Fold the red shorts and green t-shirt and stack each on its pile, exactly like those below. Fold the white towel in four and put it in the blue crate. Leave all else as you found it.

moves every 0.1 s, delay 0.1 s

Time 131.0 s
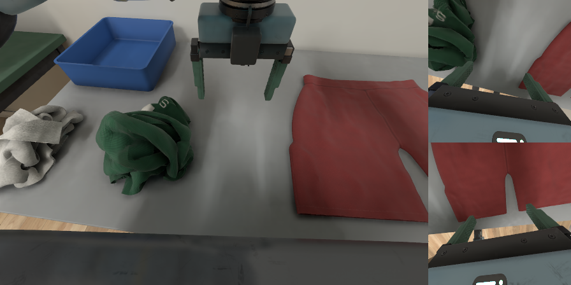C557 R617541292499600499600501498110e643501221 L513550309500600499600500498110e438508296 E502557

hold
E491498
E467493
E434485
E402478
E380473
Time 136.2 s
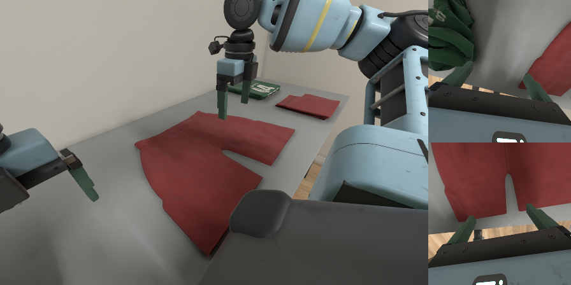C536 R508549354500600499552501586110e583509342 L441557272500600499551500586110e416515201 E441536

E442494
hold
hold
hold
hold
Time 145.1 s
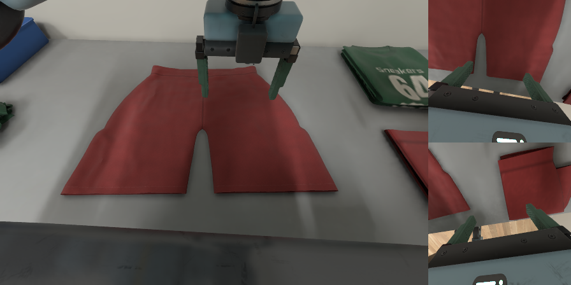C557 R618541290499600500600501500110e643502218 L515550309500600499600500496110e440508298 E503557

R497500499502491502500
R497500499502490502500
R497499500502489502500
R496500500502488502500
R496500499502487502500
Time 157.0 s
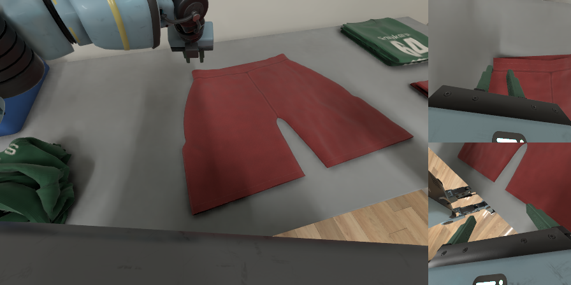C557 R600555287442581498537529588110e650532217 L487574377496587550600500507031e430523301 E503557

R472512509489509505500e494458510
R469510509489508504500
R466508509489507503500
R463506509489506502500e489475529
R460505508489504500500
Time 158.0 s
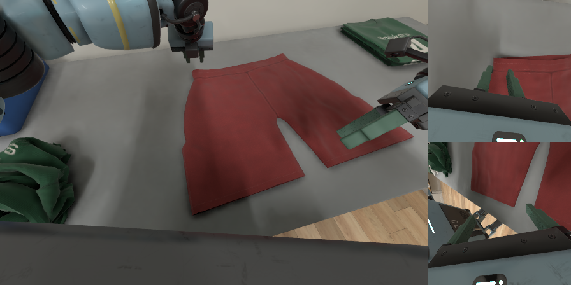C557 R562563294438576480556561557110e636499242 L487574377496587550600500507031e430523301 E503557

R463500496493503490500
R466501494494504489500e476487524
R470502494495504488500
R475503494496504487500
R477504493497505486500
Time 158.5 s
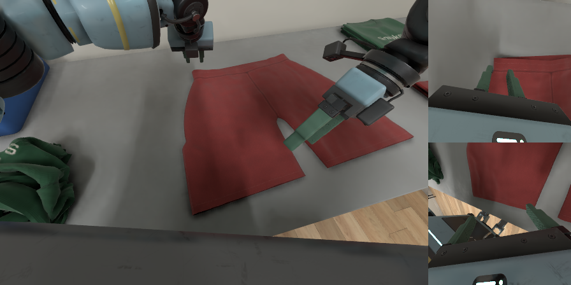C557 R543564291452584473571555545110e621489257 L487574377496587550600500507031e430523301 E503557

R481504493499506486500e477491513
R485505494500506487500
R490506495500506487500
R492506495501507487500
R495506496502507488500
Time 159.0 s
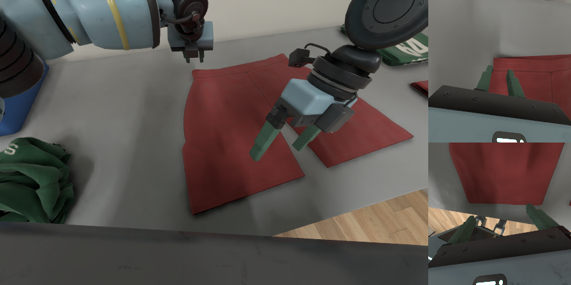C557 R534566288474593475587534535110e608484265 L487574377496587550600500507031e430523301 E503557

R497506497502507488500
R499505499503506489500
R500505500503506490500
R501504499503506492500e510606539
R502504500502505493500e507566526
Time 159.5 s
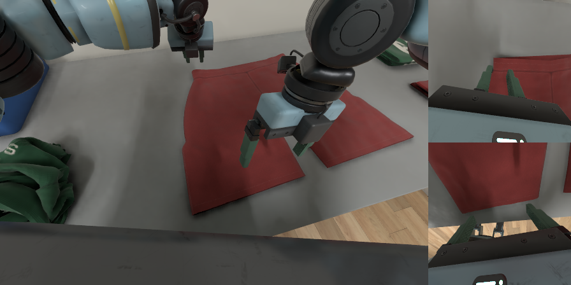C557 R532569287493598482596512525110e608497275 L487574377496587550600500507031e430523301 E503557

R505504504503507494500e501532512
R503502501503504495500e497499502
R500500499502502496500
R500501499e497496500
Re499494498
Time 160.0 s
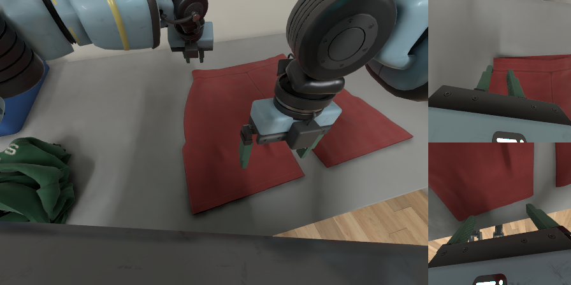C557 R533571287502599487598501518110e608513282 L487574377496587550600500507031e430524301 E503557

hold
hold
hold
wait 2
Re501507502
R498500499e501519506
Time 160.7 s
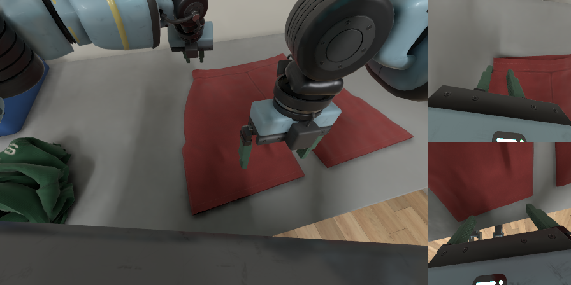C557 R533571287502599486598501518110e608511282 L487574377496587550600500507031e430523301 E503557

R498501499e497494500
Re497483497
Re497479495
Re497479495
hold
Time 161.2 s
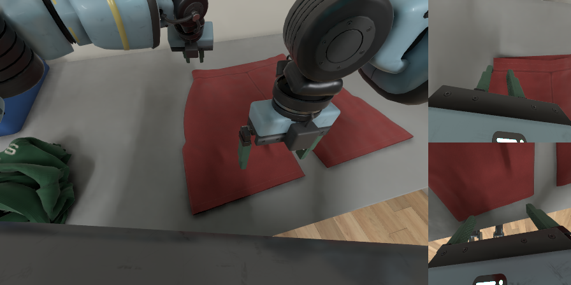C557 R533571286502599486598501518110e608516283 L487574377496587550600500507031e430523301 E503557

hold
R493502498500500500493e500507501
R487503496500500500482e486475500
R482504494e478471503
R475505492500500497485e470468507
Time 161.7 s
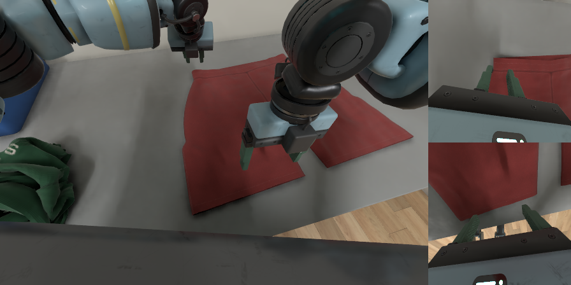C557 R531572286499599487598503518092e608518284 L487574377496587550600500507031e430523301 E503557

R468506490e460475513
R459509487499499495486e449479518
R448511483
R437514479499499495487
R426516475
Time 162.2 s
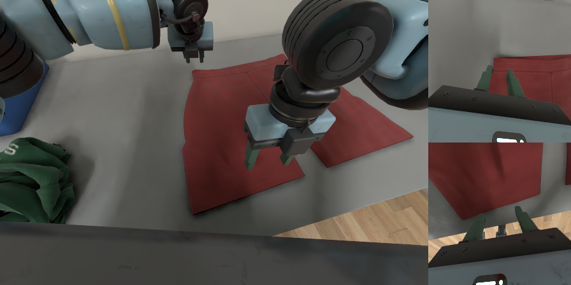C557 R530572285498599487598505518058e608515283 L487574377496587550600500507031e430523301 E503557

R416519471499499494489
R407521468
R398523465499499494493
R392524463
R387526461
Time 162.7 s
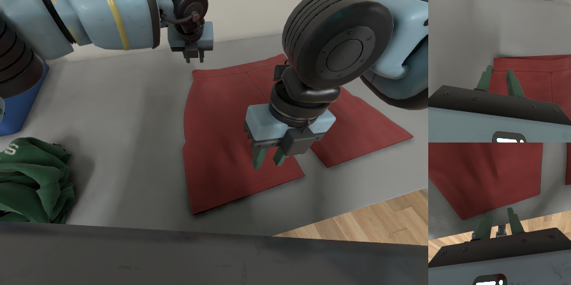C557 R530572285498599487598505518034e608516283 L487574377496587550600500507031e430523301 E503557

R386526460
hold
hold
R500500500500500500500
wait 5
R501500501
R503500502501500499500
R506499502501501498500
R508499503501501498500e503493496
R510499505502501497500e504491495
R512499505502502496500e504489494
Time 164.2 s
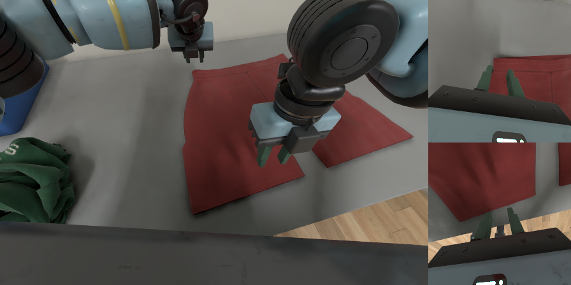C557 R533572286500599488599502517034e609514282 L487574377496587550600500507031e430524301 E503557

R514498506502502496500e505489493
R517497507503502496500e507488491
R519496508503503495500e508487490
R521495508503504494500e508486489
R524494508503504494500e508485487
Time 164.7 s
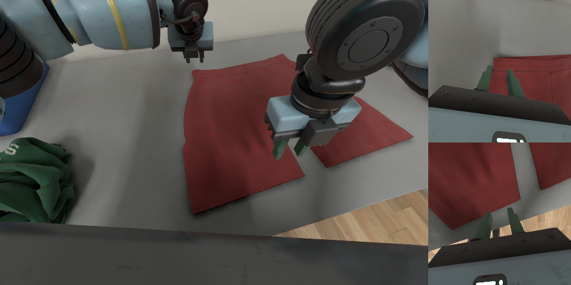C557 R542570290508599493599493512034e612508278 L487574377496587550600500507031e430523301 E503557

R526493508503504494500e509484485
R528492507504504494500e509483483
R530491507504505493500e509483482
R531490506503506493500e509483481
R533489505503506494500e509484479
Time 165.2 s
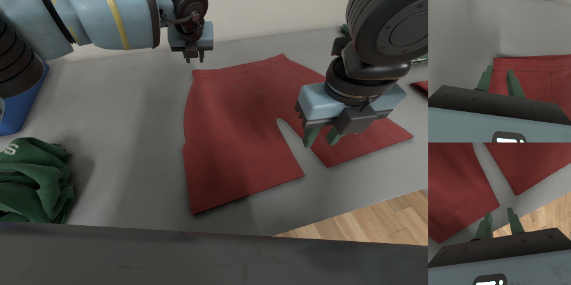C557 R558566294520598498598481502034e617499269 L487574377496587550600500507031e430523301 E503557

R534487504504506494500e511484476
R535487502504507494500e512486475
R536487500503508495500e512488474
R537486498502508496500e512489472
R537486496502508496500e512490470
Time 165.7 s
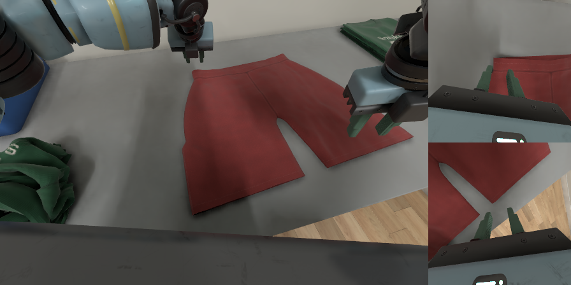C557 R577559296529596501595471488034e624491256 L487574377496587550600500507031e430524301 E503557

R536487494503508496500e512492469
R536488492503508497500e512495469
R535488490502508499500e512497468
R533490488501508500500e512500468
R531492486501508500500e512503469
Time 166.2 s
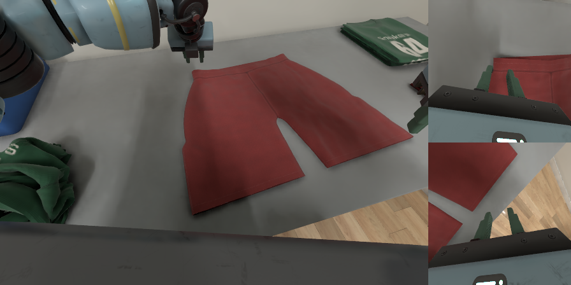C557 R597552291533595500591469472034e631488238 L487574377496587550600500507031e430523301 E503557

R529494484501508501500e512505469
R527497484501507502500e511508470
R525500484500506503500e511511472
R522501484500505504500e511513473
R518503484500504504500e510515475
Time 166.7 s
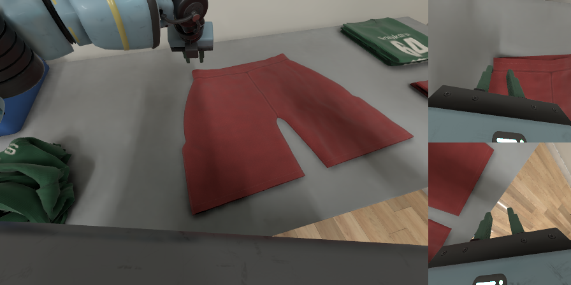C557 R612551283528596498588473460034e638492221 L487574377496587550600500507031e430524301 E503557

R515506485500503505500e510518478
R512508486500503506500e510520480
R509509488500502506500e509521483
R506511489499501506500e508522486
R504511491499499507500e507522489
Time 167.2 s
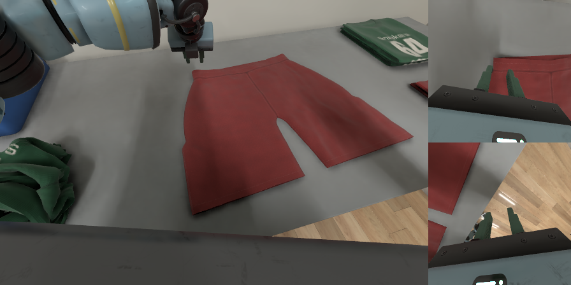C557 R619555275517598497588483456034e644503209 L487574377496587550600500507031e430523301 E503557

R501511494500498507500e507523492
R498512495500497507500e507525495
R495513496499496506500e506524499
R493512499499495506500e505521502
R492511501499494506500e505521504
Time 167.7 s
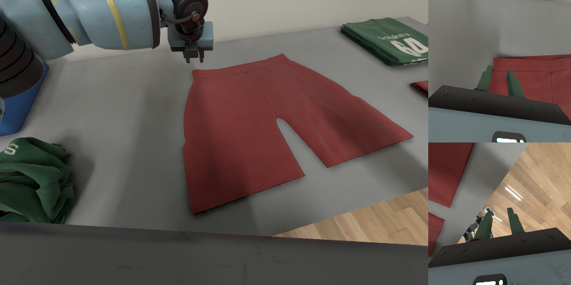C557 R617562273503600496592496462034e648518205 L487574377496587550600500507031e430523301 E503557

R491509501500494506500e504521505
R489509502500493505500e503520509
R488508503499492504500e503517511
R488507504499492504500e503516512
R488505505500492503500e502513513
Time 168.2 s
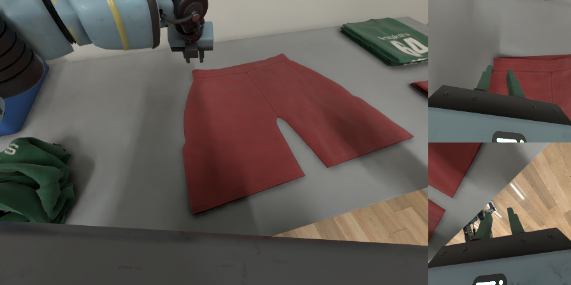C557 R612566274495600495596504474034e650527209 L487574377496587550600500507031e430523301 E503557

R488504505500492502500e501510514
R488504505500492502500
R488503505500492501500
R488501505500492500500
R490501505499492500500
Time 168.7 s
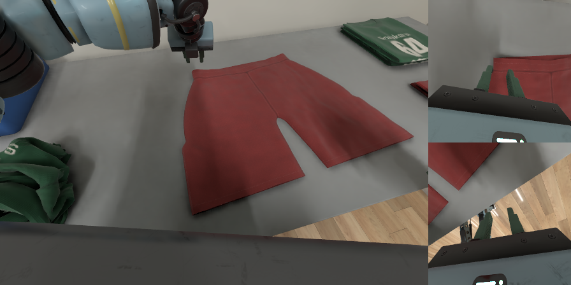C557 R605568276493600494599507489034e650532216 L487574377496587550600500507031e430523301 E503557

R491500505499492500500
R491500504500492500500
R491499504500493499500
R492499503500494498500
R494499503500494499500e499495509
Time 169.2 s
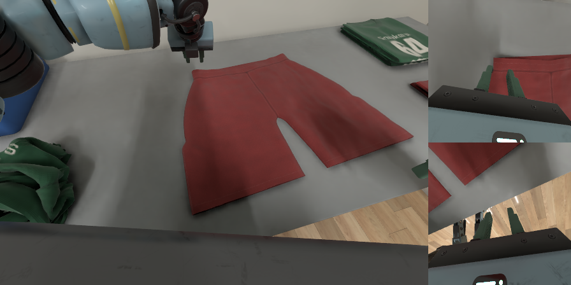C557 R600568279495600492600505505034e649538227 L487574377496587550600500507031e430523301 E503557

R495499503500494499500e500487506
R495498503500495498500
R495498502500496498500
R496499502500496499500
R497499501500496499500
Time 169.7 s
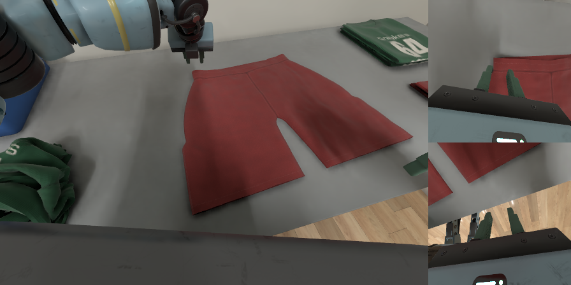C557 R597567280499600492599502514034e648535230 L487574377496587550600500507031e430524301 E503557

R498498501500497498500
R498498501500498499500
R498499501500498499500
Re501490500
Re501483495 Le500500501
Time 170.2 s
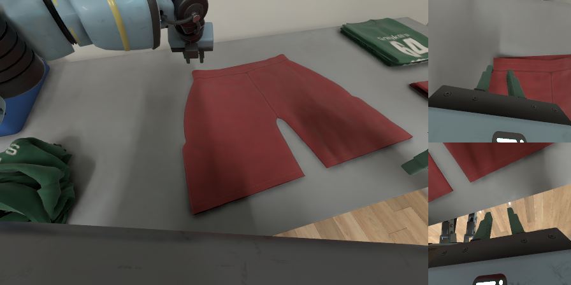C557 R596567281502600492598500519034e648535233 L487574378496587550600500507031e430524301 E503557

R500500500500500500500
R500500500
hold
hold
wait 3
R502500501
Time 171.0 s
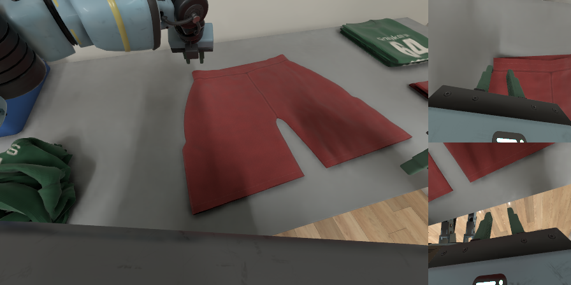C557 R596567281502600491598500519034e648532232 L487575378496587550600500507031e430524301 E503557

R503500501
hold
hold
R499500500
R491501500
R483502499
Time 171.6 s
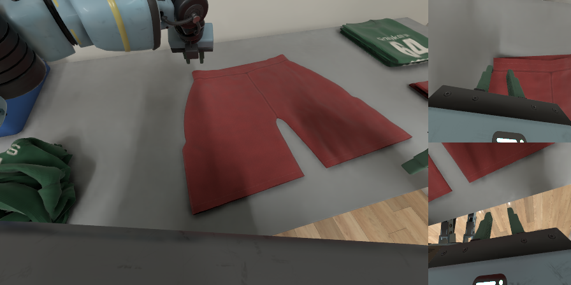C557 R597567281502600491598500519034e648532232 L487575378496587550600500507031e430524301 E503557

R477503498
R473504498
R469505498499500500500
R467505498e490495529
R464505497
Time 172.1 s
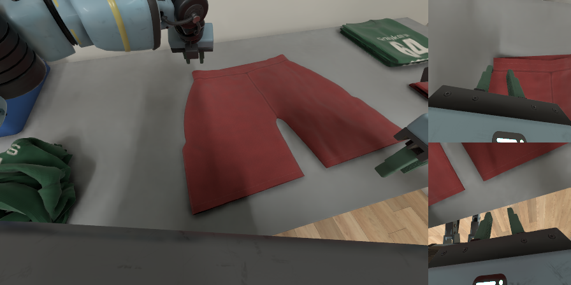C557 R583569280502600491598500519034e645532243 L487575378496587550600500507031e430524301 E503557

R462505497
R460505497
R458506497499500500500
R457507497
R456507497499500501500
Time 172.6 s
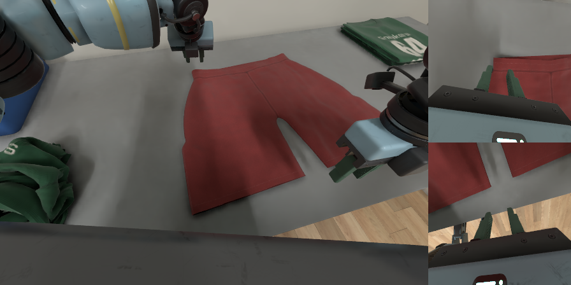C557 R562571278503599490598499519034e634528262 L487573377496587550600500507031e430524301 E503557

R456506496499500501500e464496536
R456506496e461496534
R455506497e459498532
R456507497499500500500e457499529
R457506497e456498525
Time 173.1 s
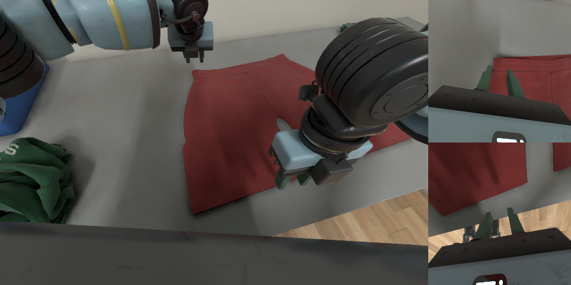C557 R538575276503599489598500519034e613527282 L487574377496587550600500507031e430524301 E503557

R458506497
R459506497
R461506497499500501500
R464506497
R467505497
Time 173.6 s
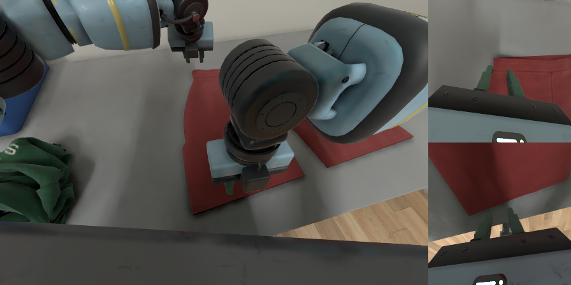C557 R515578274503599487598500519034e589528293 L487574377496587550600500507031e430524301 E503557

R469504497
R472504498
R476504498500500500500
R480503498
R489502499
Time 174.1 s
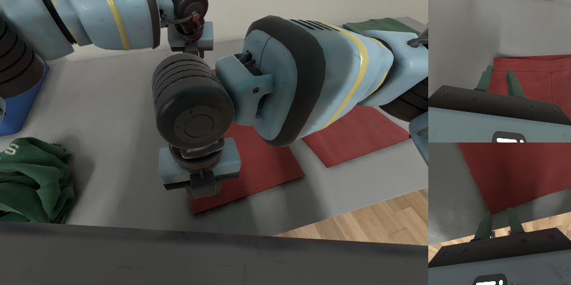C557 R497581272503599487598500519034e570529296 L487574377496587550600500507031e430524301 E503557

R497501500
hold
hold
R499505498499499500500 L498513506495498499500
R497511495499498500500e495502500 L497525512490496499500
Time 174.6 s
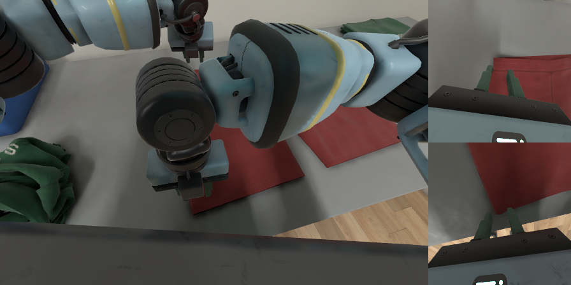C557 R495582272503599487598500519034e569530297 L487574378496587549600500507031e432525301 E503557

R497514494500497500500e494502500 L497531514489496499500
R497513495e494505500 L497528512490496499500
R498512496500499500500e498509501 L498520507494497499500
R500510498e501507501 L500512502498499500500
R500509500 L500510500
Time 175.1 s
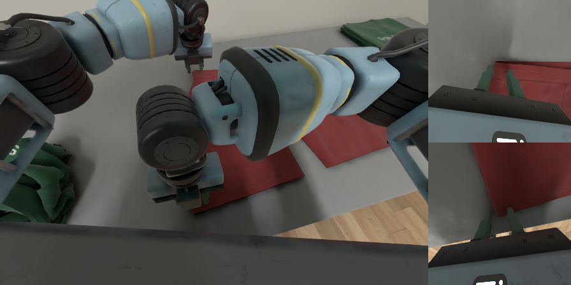C557 R494588269503599486597500522034e567532297 L486587383496594534599500514031e443532302 E503557

R500508500 L500508500
R500505500 L500505500
hold
L500500500
hold
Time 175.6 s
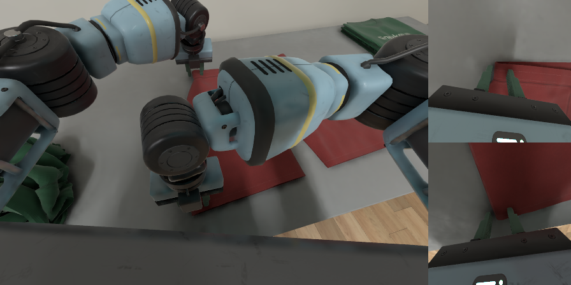C557 R494591269503599486597500522034e567534297 L486590383495594534599500514031e444534302 E503557

R500501500
R500502500 L500502500
R500504500 L500504500
hold
hold
hold
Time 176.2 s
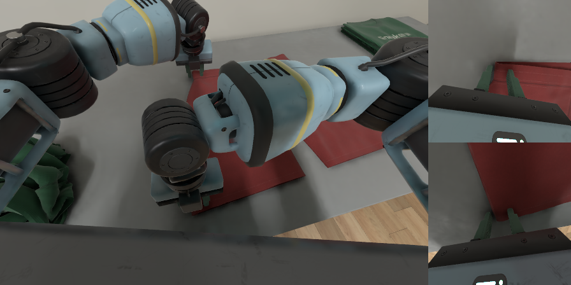C557 R494592269503599486597500522034e567534297 L486591383495594534599500514031e444534302 E503557

R500501500 L500501500
R500503500 L500503500
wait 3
R500501500 L500501500
R500502500 L500502500
hold
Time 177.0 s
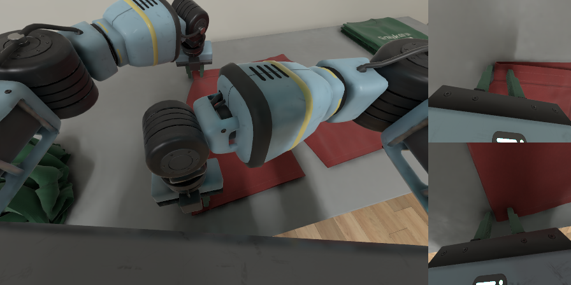C557 R494593269503599486597500522034e567535297 L486592383495594534599500514031e444535302 E503557

hold
R502502500500500500495 L501502500500500500495
R503502501500500500489 L503501501500500500489
R503502501 L503501501
R503502501500500501494 L502502500500500500494
